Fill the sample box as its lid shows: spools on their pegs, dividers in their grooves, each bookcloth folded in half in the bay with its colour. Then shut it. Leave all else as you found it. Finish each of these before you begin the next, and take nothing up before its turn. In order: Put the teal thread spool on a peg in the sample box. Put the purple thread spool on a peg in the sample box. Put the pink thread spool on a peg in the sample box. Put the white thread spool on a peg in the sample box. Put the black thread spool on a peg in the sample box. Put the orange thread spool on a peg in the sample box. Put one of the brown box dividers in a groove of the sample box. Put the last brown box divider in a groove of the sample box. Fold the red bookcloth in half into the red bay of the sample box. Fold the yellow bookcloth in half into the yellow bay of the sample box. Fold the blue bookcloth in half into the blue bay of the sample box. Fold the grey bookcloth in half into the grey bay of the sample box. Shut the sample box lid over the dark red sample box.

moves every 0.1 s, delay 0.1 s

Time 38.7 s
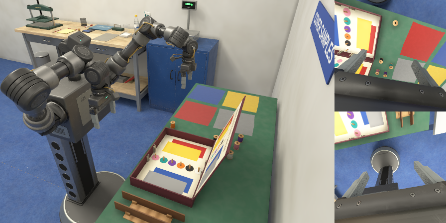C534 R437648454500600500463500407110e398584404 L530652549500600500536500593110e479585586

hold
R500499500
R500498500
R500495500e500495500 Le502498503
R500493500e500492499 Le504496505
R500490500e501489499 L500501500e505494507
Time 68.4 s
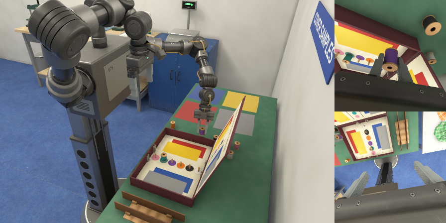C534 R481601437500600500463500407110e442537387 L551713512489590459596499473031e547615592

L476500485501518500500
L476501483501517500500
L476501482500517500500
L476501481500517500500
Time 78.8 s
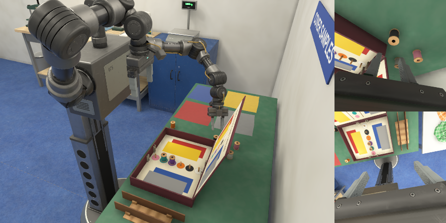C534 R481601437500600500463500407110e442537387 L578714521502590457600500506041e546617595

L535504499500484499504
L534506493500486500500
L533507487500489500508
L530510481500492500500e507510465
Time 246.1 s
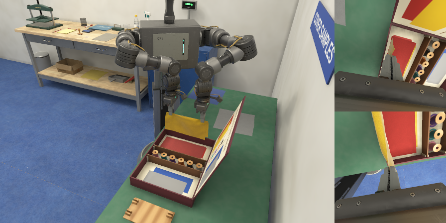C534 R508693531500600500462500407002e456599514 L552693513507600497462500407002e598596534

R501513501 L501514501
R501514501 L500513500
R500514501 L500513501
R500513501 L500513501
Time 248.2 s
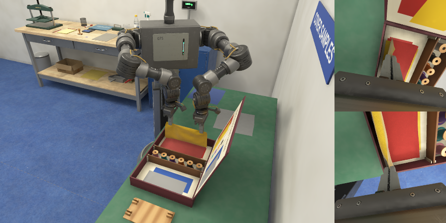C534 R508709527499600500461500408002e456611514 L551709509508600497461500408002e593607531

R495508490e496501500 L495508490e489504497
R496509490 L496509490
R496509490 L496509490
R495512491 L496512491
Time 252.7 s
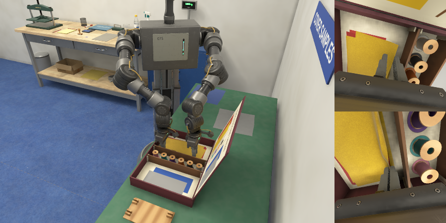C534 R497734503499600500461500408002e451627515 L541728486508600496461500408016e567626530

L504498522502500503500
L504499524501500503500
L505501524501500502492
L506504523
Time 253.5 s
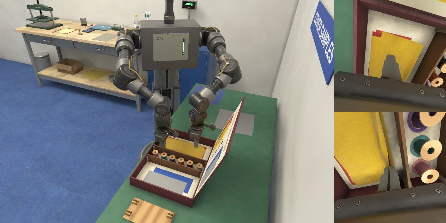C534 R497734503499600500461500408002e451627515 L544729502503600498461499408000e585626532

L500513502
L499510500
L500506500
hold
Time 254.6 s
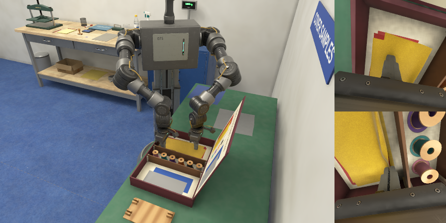C534 R497734503499600500461500408002e451627515 L545735504503600498461499408000e585630532

hold
L500500500
L500501500
hold
hold
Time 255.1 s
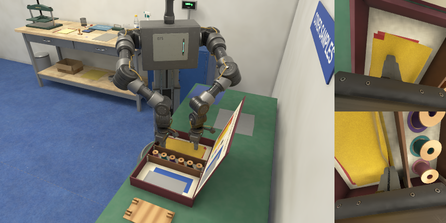C534 R497734503499600500461500408002e451627515 L545735504503600498461499408000e584630532

L500501501
L500501503500499500500
L500501504500498500500
L500500503500498500500
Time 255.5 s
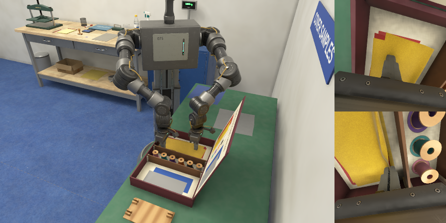C534 R497734503499600500461500408002e451627515 L545736504503600498462499408000e585631533

L500500503500498500500
L500501503
L500501504501498500500
L500501503
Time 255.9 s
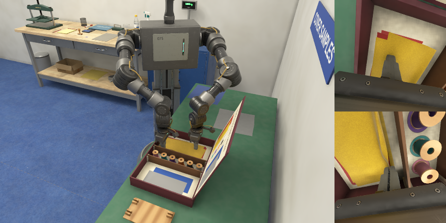C534 R497734503499600500461500408002e451627515 L545736506503600498464499407000e585631533

L500500502500499500500
hold
L500500501
hold
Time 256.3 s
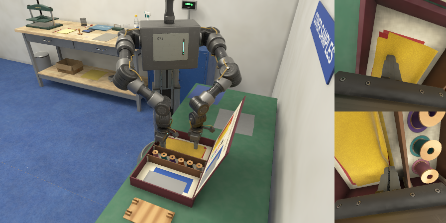C534 R497734503499600500461500408002e451627515 L545736506503600499465500406000e586631533

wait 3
L500501500
L500501501
L500501502500499500500
L500501503500498500500
L499501504
L499501505500499499500
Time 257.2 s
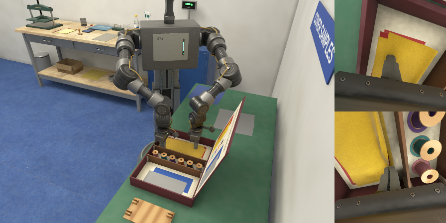C534 R497734503499600500461500408002e451627515 L545736507503600498466499406000e586631533

L499501505500498499500
L499501505
L499501504501498500500
L499501504
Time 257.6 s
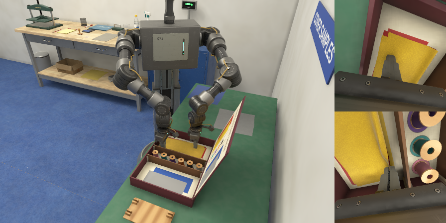C534 R497734503499600500461500408002e451627515 L544736508504600498468500405000e586632533

L499501504500498500500
L499501505
L500501505500499500500
L500501505500499500500
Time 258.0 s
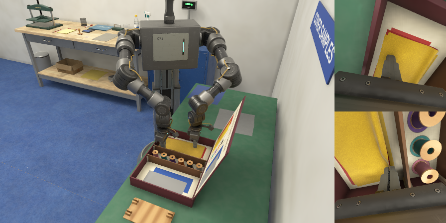C534 R497734503499600500461500408002e451627515 L544736510504600499471500404000e586632533

L499501504500498500500
L499501504
hold
hold
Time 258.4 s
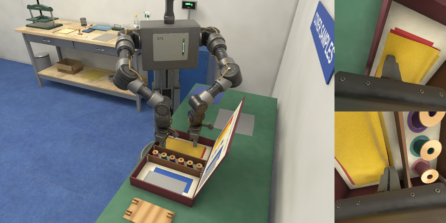C534 R497734503499600500461500408002e451627515 L544736511504600498473499404000e587632533

hold
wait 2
R500500500500500500505 L500500501
R500500500500500500509 L500498501
L499495500
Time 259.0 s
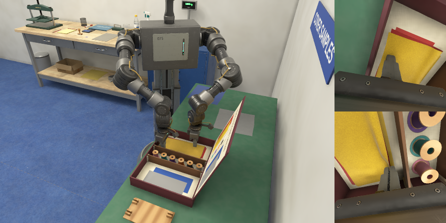C534 R497734503499600500461500408009e451627515 L544736511504600499473500404000e587632533

R500499500500500500505 L499493500
R500497500 L500492500
R500495500 L500492500
R500490500 L500489500
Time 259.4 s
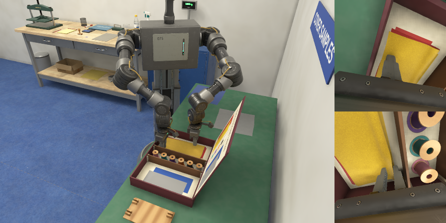C534 R497734503499600500461500408016e451626515 L544733511504600499473500404000e588631533

R499484499 L500485500
R499478499 L501479500
R500474501 L500476500
R501472502 L500474500
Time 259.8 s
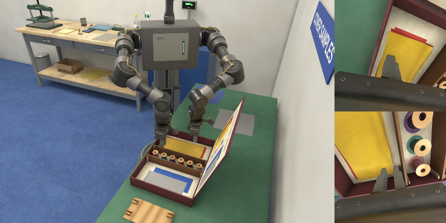C534 R497727503500600500461500408016e449622514 L544727511504600499473500404000e589627533

R501471503500500500505 L500473499501500500510
R502471508e496478498 L500473497501501501509
R502472514500500500507e498477498 L500473495501502501517
R504472519 L501472494500504501500
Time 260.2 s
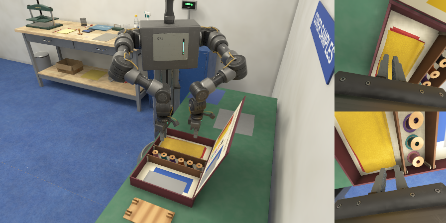C534 R497715505500600500461500408027e447614513 L544716510503600499472500404008e591620532

R504472521500500500507 L501472493500504501521
R505472522 L501471492501504501500e501476498
R505473523500500500506 L501472492501504501510e500471499
R505473523 L501472492501504501500
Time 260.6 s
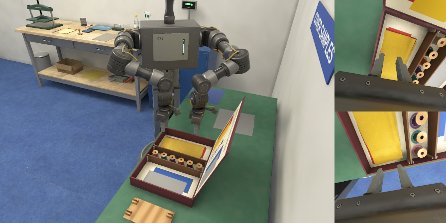C534 R499704514500600500460500408040e446606513 L544704507501600500467500406036e593612532

R504474522500499500503 L501473493501504501506
R504478518 L501478494501504501500e501481501
R503483513 L501483495500503501500e499484501
R501491507 L501491497e500488501
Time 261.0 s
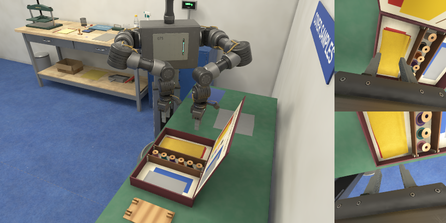C534 R501694522500600499461499408044e447599513 L545695505500600501462501408045e593602532

Le499496500
L500500500
hold
hold
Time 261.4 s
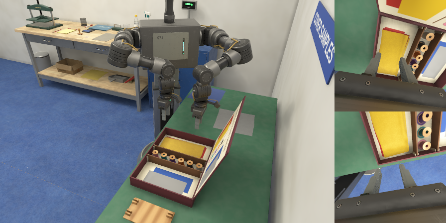C534 R501693523500600499461500408044e447597513 L545693504500600500461500408045e593599532

hold
R500499503 L500499503
R501499507500501500500 L500499506
R501499513 L500499511500501500500
R501499518500501500500 L500498516
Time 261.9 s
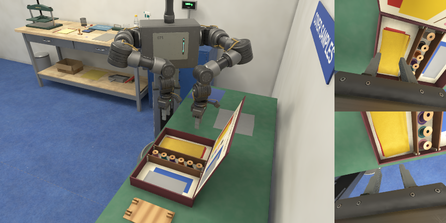C534 R501693524500600500461500408044e448597513 L545693505500600500461500408045e594599532

R502498523501501500500 L501498522500501500500
R502498526501502500500 L501497524500502500497
R502498525 L500498523
R501499522500501500500 L500498520
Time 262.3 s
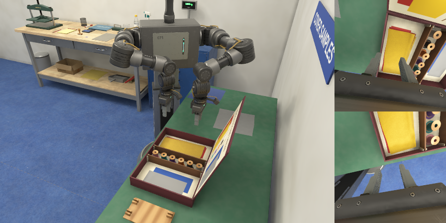C534 R502692532500600500459500409044e450598513 L545692513500600500459500409045e597599533

R501499516500501500500 L500499514500501499500e502494501
R501500510 L500499509e498493500
R500499504 L500499504e499494500
Le500497500
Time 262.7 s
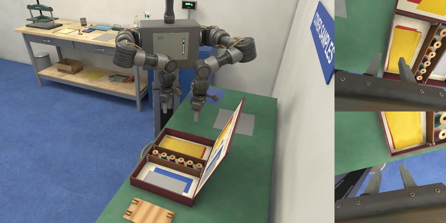C534 R502692539500600500458500409044e453598514 L545692519501600500458500409042e598597533

L500501501
R500500500
hold
B500500501
B499500506
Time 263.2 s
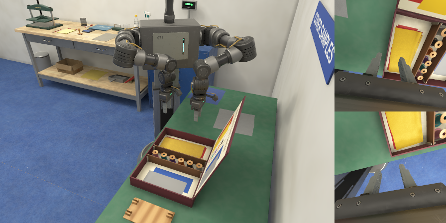C534 R502692539500600500458500409044e453598514 L545692520501600500458500409042e598597533

B498500513
B497500521
B496500528
B495500534
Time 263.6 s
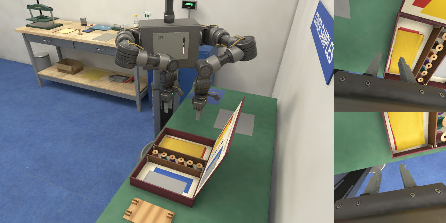C534 R505692540500600500461500408044e457598513 L549692522501600500461500408042e601597537

R501500501 B494500540
L501499501 B494500546
B493500552
B492500557
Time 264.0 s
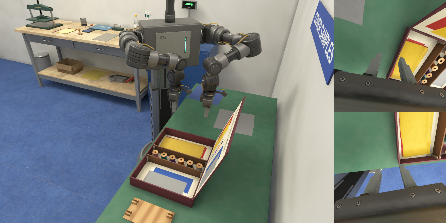C534 R516692543500600500472500404044e471598511 L561692530501600500472500404042e611597552

B491499563
R501499501 L500500501 B490499568
B489499571
L500500501 B489499574
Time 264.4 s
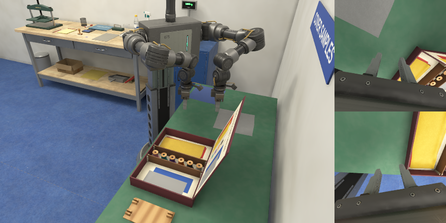C534 R532692551500600500490500400044e494598510 L579692547500600500490500400042e624597577

B489499578
B489499579
L500500500500499500500 B488499583
B488499584
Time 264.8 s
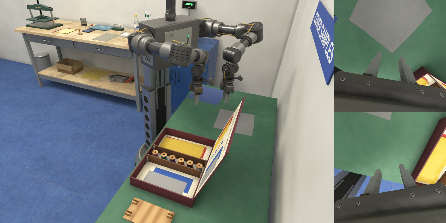C534 R549692564500600500514500401044e521598516 L595692571500600500514500401042e632597611

B488499584
B487499585
B487499585
B488499582
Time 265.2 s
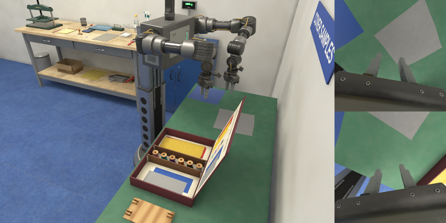C534 R563692584500600500539500408044e549598530 L607692602500600500539500408042e632597650

B489499582
B489499580
B489499579
B489499573
